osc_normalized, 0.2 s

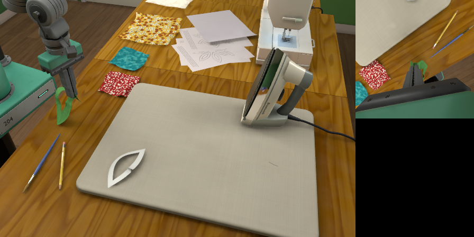R 411 33 120, 1 1 -100, -18 -98 -2, 2. Camera 1036 -546 730, -32 67 -67, 90 43 0

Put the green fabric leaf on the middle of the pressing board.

[0.155, 0.034, 0.125, 0.065, -0.059, -0.130, 0.93]
